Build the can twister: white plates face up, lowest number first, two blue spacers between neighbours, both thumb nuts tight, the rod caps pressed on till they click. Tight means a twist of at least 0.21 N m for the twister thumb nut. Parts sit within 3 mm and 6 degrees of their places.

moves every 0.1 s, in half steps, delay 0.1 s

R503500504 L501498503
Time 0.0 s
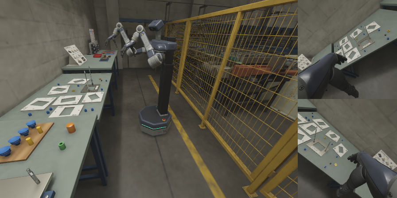C529 R394543633500600500404500471096t515488623i521606624m504606625r487607622l472604602e455554623 L458551541500600500596500529096t515512623i521394624m504394625r487393622l472396602e519554505

R501494503 L501494503
R501480503e500482500 L503480504e498482499
R503464504e500464500 L503462504e500464500
R503452504e499456502 L503452504e497454501
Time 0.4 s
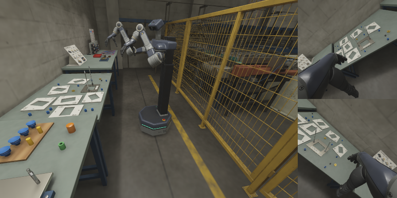C529 R394540633500600500404500472096t515488623i521606624m504606625r487607622l472604602e454552623 L458548540500600500596500529096t515512623i521394624m504394625r487393622l472396602e518552505

R503452504e496456503 L503454504e496458500
R501454503e499456502 L501454503e496456500
R501458503e500458500 L501456503e500458500
R501466503e500466500 L501464503e500466500
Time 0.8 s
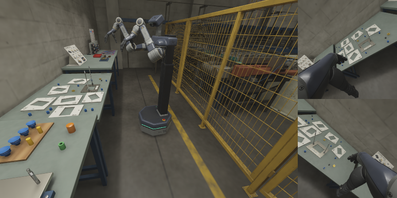C529 R394529633500600500404500471096t515488623i521606624m504606625r487607622l472604602e454542623 L458537540500600500596500529096t515512623i521394624m504394625r487393622l472396602e518542505

R503480504e501480498 L503480504e503478499
R503492504
hold
L501498503
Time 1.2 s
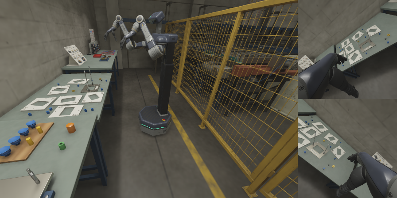C529 R394526633500600500404500471096t515488623i521606624m504606625r487607622l472604602e455537623 L458534541500600500596500529096t515512623i521394624m504394625r487393622l472396602e519537505

hold
hold
hold
Li501500500r500511501l500502501
Li502500500m501500500r500542494l502524507
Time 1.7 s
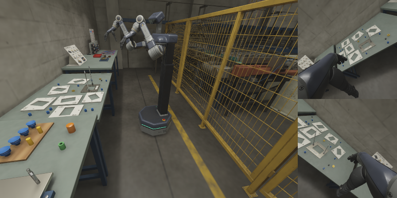C529 R394526633500600500404500471096t515488623i521606624m504606625r487607622l472604602e455537623 L458534540500600500596500529096t515512623i521394624m504394625r487394622l472396602e519537505

Li502500500m502500500r502563467l506554496
Lr503549448l507560468
Lr502521458l505536455
Ll501510466
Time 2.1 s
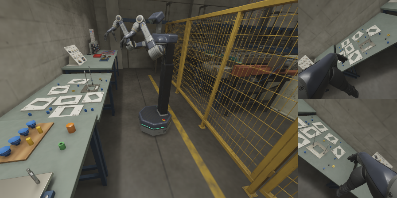C529 R394526633500600500404500471096t515488623i521606624m504606625r487607622l472604602e455537623 L458534540500600500596500529096t515512623i523394624m506394625r490460579l478460585e519537505

Ll500499485
Lt500499500i500502501m500501500r500499495
L496510503500506500500t500491501i500512501m500509500r500499496l501499497e507506499
L491528500500514500500t500489501i500514501m500512500e522518495
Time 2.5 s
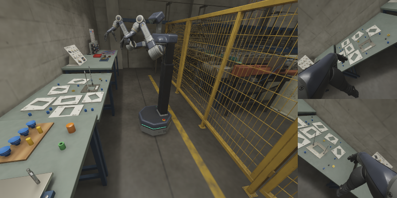C529 R394526633500600500404500471096t515488623i521606624m504606625r487607622l472604602e455537623 L458534540500600500596500529096t515512623i523395624m506394625r490460569l478461561e519537505

L486550498500524500500t500486501i501511500m500512500l500500499e543526493
L479568497500532500500t500488500i501510500m500512500e556532493
L473584496499540502500t500494500i500504500m500511500e545552499
L468596494499548502500t500494500i500504500m500505500e523578507
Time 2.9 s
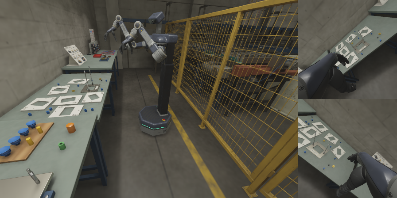C529 R394525633500600500404500471096t515488623i521606624m504606625r487607622l472604602e454537623 L454547539501600500600499508068t515495624i524413626m506411625r490460566l478461560e527542504

L465606495500552500500t500497500i500500499m501500500e507594514
L463608494502552501500t500488500i500505500m500503500r500500498l501500499e494594522
L463608494501552503500t500499500i500501500m500501500r500500499l501500500e489594528
L463608494499552502500t500491499i499506500m500507499r500500499l500500499
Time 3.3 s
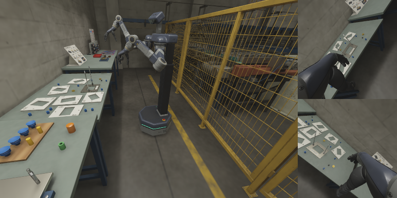C529 R394526633500600500404500471096t515488623i521606624m504606625r487607622l472604602e455537623 L445570537501600501595500469056t515487624i524417625m506416625r490460565l479461559e530560507

L465608495499552502500t500504500i500499500m501500500r500500501l500500501
L465606495499552502500i500499500m500499500
L465606495499552502500
L465606495497552501500e459518516
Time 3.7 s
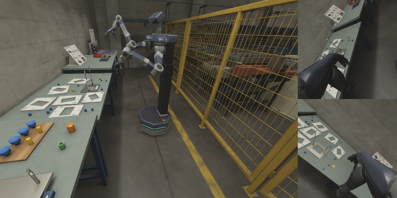C529 R394526633500600500404500471096t515488623i521606624m504606625r487607622l472604602e454537623 L437595536501600501576500435057t515489624i524417625m506417625r490460566l479461560e525575513

L468596494499548502500e456508515
L472582494499540502500e454504514
L479566497499532502500e457502513
L485548500499526502500e464500512
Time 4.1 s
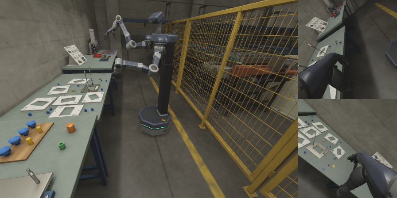C529 R394526633500600500404500471096t515488623i521606624m504606625r487607622l472604602e455537623 L430616534501600501550500413058t515490624i524417625m506416625r490460566l479461560e516577516

L491528500499516502500
L497510501
hold
hold
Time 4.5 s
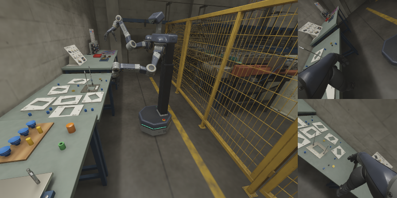C529 R394526633500600500404500471096t515488623i521606624m504606625r487607622l472604602e455537623 L428621534500600501541501409058t515490624i524417625m506416625r490460566l479461560e511578518

hold
hold
L501496503
hold
L503496504
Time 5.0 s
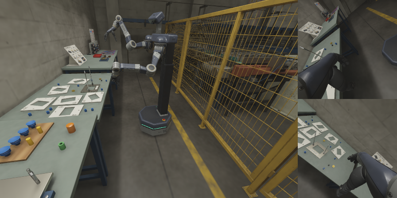C529 R394526633500600500404500471096t515488623i521606624m504606625r487607622l472604602e455537623 L428621534500600501541501409058t515490624i524417625m506416625r490460566l479461560e511578518

hold
hold
hold
B502501500
B506503499
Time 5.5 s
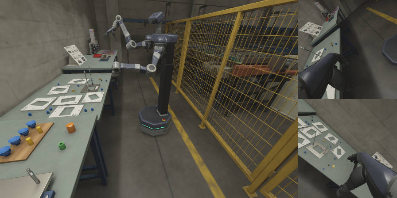C529 R394526633500600500404500471096t515488623i521606624m504606625r487607622l472604602e455537623 L428621534500600501541501409058t515490624i524417625m506416625r490460566l479461560e511578518

B513506498
B519509497
B525512497
B531515496
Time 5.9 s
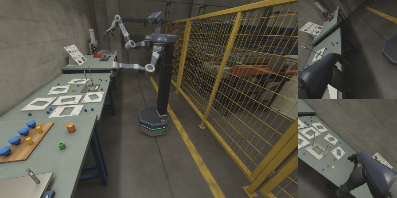C529 R390525631500600500404500472096t515488623i521606624m504606625r487607622l472604602e450537619 L424620531500600500541500409058t515490624i524417625m506416625r490460566l479461560e506578515

B536518495
B541520495
B545521494
B548523494
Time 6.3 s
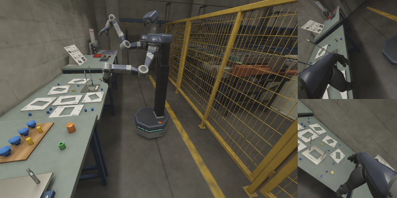C529 R377526621500600500404500473096t515488623i521606624m504606625r487607622l472604602e437537609 L409621521500600501539501408058t515490624i524417625m506416625r490460566l479461560e491578503

B551524493
B553525493
B554526493
B555526493
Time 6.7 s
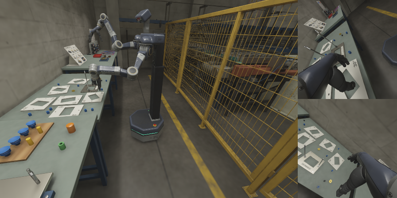C529 R358526607500600500403500475096t515488623i521606624m504606625r487607622l472604602e418537595 L388621507500600501537501407058t515490624i524417625m506416625r490460566l479461560e470578488

B555526493
B554526493
B553525493
B551524493
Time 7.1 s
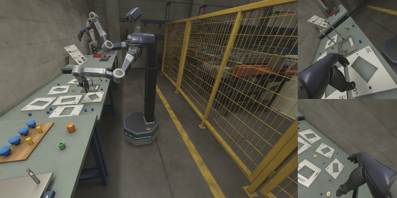C529 R338526593500600500403500477096t515488623i521606624m504606625r487607622l472604602e397537579 L365621492500600501535501406058t515490624i524417625m506416625r490460566l479461560e447578471

B547523493
B543521494
B539519495
B535517496
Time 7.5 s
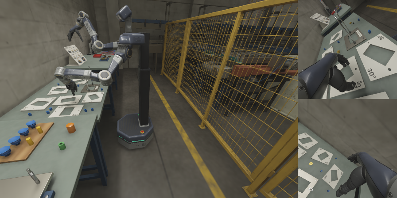C529 R319526581500600500402500479096t515488623i521606624m504606625r487607622l472604602e379537566 L345621480500600501533501406058t515490624i524417625m506416625r490460566l479461560e426578457

B530514496
B524511497
B517508498
B511506498
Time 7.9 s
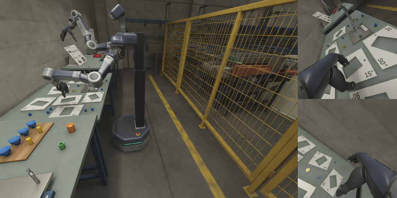C529 R308526575500600500402500481096t515488623i521606624m504606625r487607622l472604602e367537558 L333621473500600501532501405058t515490624i524417625m506416625r490460566l479461560e413578449

B505503499
hold
hold
hold
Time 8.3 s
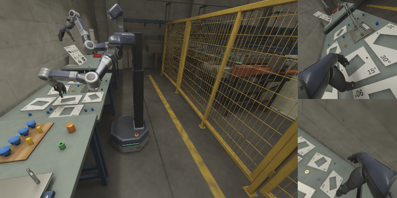C529 R305526572500600500402500481096t515488623i521606624m504606625r487607622l472604602e364537556 L329621470500600501532501405058t515490624i524417625m506416625r490460566l479461560e410578447

hold
hold
hold
hold
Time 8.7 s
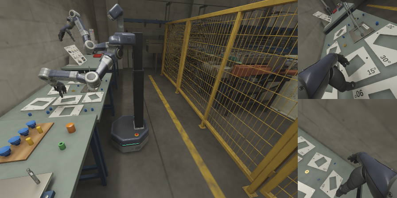C529 R305526573500600500402500481096t515488623i521606624m504606625r487607622l472604602e364537556 L329621470500600501532501405058t515490624i524417625m506416625r490460566l479461560e410578447

hold
L499508506
L498522510
L498532510498502499500
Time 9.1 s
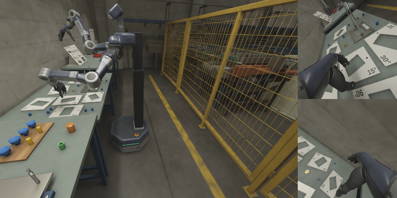C529 R305526573500600500402500481096t515488623i521606624m504606625r487607622l472604602e364537556 L329622471500600501532501405059t515490624i524417625m506416625r490460566l479461560e410578447

R501500503 L499536506
L500530504
L503520504
L503510504
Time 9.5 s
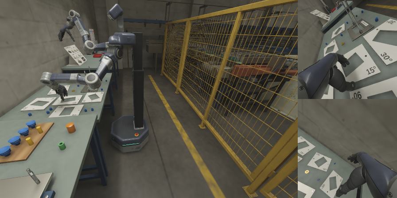C529 R305526573500600500402500481096t515488623i521606624m504606625r487607622l472604602e364537556 L328629472500600500531500405059t515490624i524417625m506416625r490460566l479461560e409581449

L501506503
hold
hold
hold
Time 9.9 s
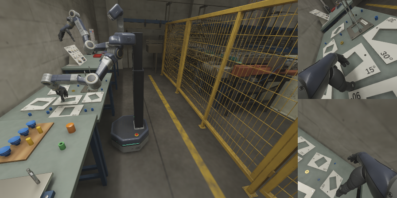C529 R305526573500600500402500481096t515488623i521606624m504606625r487607622l472604602e364537556 L328631472500600500531500405059t515490624i524417625m506416625r490460566l479461560e409581450

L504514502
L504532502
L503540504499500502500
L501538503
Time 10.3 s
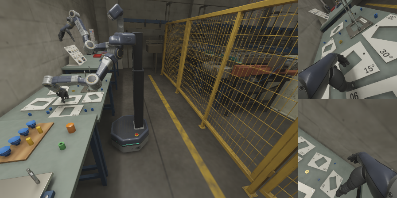C529 R305526573500600500402500481096t515488623i521606624m504606625r487607622l472604602e364537556 L329635472500600500531500405059t515490624i524417625m506416625r490460566l479461560e409583451

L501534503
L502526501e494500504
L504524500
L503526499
